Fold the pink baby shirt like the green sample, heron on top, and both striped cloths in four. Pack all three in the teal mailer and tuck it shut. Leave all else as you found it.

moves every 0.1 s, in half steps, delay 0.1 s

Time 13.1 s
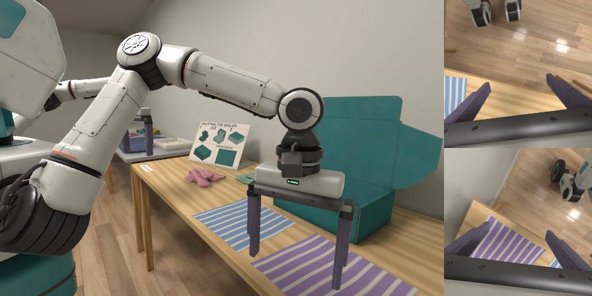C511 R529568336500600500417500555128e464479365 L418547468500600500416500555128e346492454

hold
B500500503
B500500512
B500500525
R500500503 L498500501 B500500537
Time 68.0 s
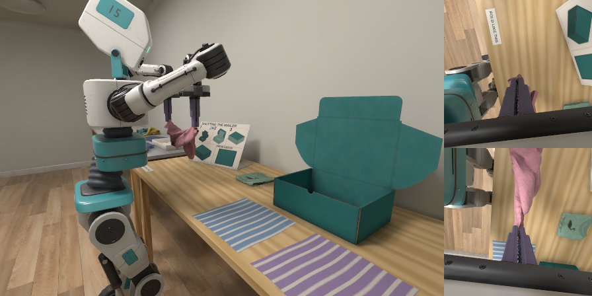C511 R469525497500600500584500554003e494468427 L425525566500600500584500555004e360451603

R457530473 L458530470
R464532475 L464532475
R472534479 L472534482
R483536488 L483536488
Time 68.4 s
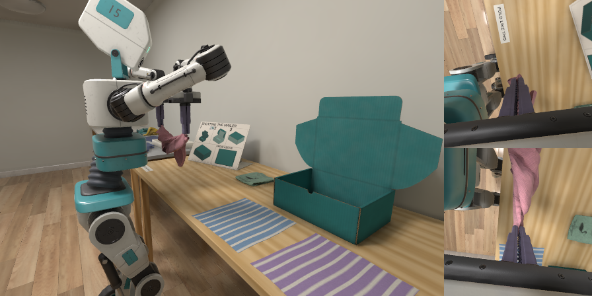C511 R461533492500600499584501554003e495470425 L416532561500600500584500555004e357452604

R492538496e503508500 L492538494
R503542500 L501542502
R509546505 L509546508
R516550510 L516550510
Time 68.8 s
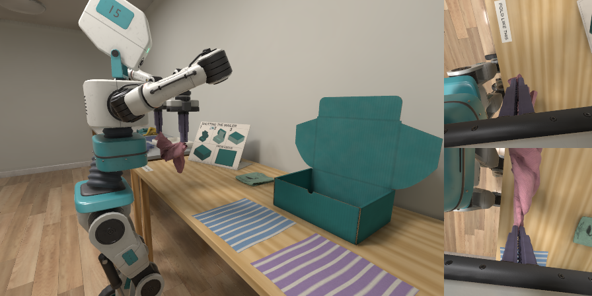C511 R461542492499600499584501555003e496473426 L416542560500600500584500555004e360455606

R521552514 L519552513e531504503
R523550515 L521552516e532506505
R521548514 L523548515
R521546516 L523546515
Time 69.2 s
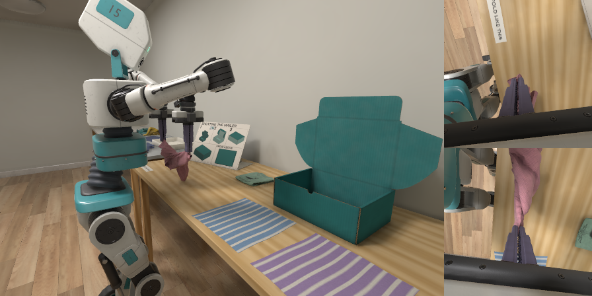C511 R466554495499600499584501554003e499479428 L421553563499600500584501555004e367456607

R524544517 L523544515
R527542517 L525542518
R527540517 L528540518
R529540520 L529538520e528524508
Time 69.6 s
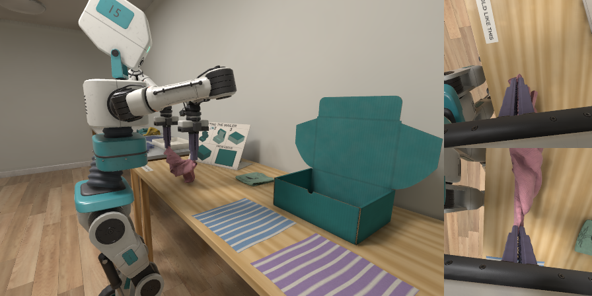C511 R471563498499600499584501555003e500485430 L426563567499600500584501555004e375460608

R531538522 L531538522e525540515
R532538520 L533538522e524548519
R533536522 L533536522e520546518
R535536523 L532536523e517544515
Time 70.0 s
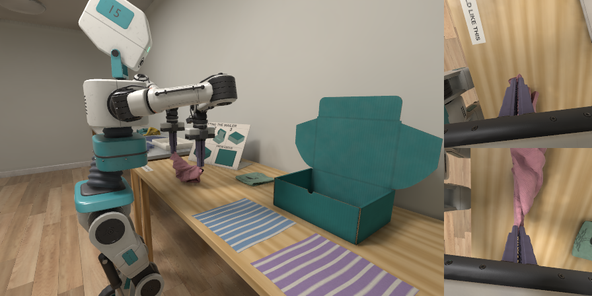C511 R478572503499600499584501555003e501489433 L434572572499600500584501555004e380470612

R533536522 L532536523e520548512
R533534525 L533534522
R533534522 L535534523
R533534522 L535534523
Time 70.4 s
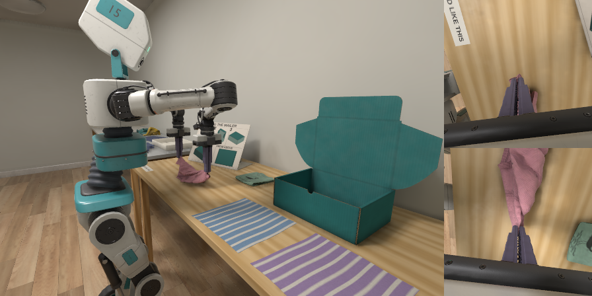C511 R486580508499600499584502555003e502494437 L441580577499600500584501555004e385478613

R535532523e501510520 L533534522
R535532523 L535532523
R535532523 L535530523
R536530525 L535530523
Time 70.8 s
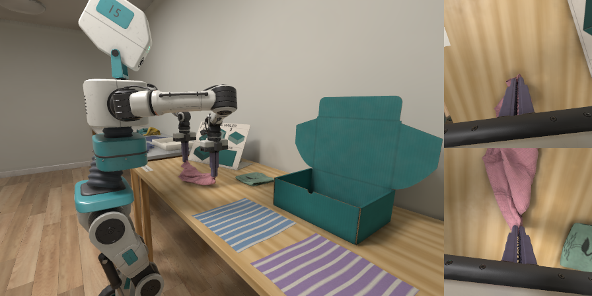C511 R493586512499600499584502555003e502496441 L448586581499600500584501555004e390482613

R536530525 L536530525
R536530525 L537530526
R535528523 L535528523
R528520518 L527520517
